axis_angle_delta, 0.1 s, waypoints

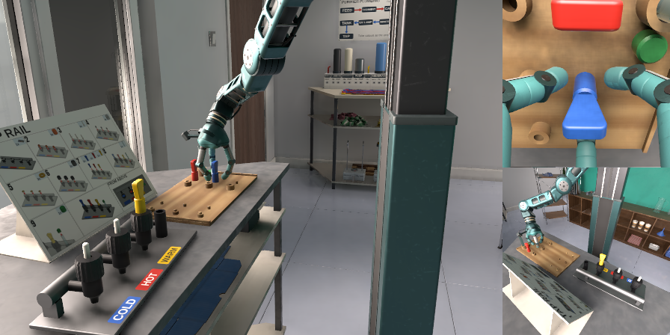R 397 -316 32, 0 0 -100, -60 -80 0, 38, tips 0 -27 153, 23 14 152, -24 14 152. Base. Camera 43 930 439, 18 -94 -29, -98 -18 -3

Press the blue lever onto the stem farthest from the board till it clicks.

position: 0.0 0.0 0.0; rotation: -0.39 -0.92 -0.07 0.6; gripper: 3.1; thumb: 0.0 0.6 0.0; index: -0.4 -0.2 0.0; middle: 0.4 -0.2 0.0
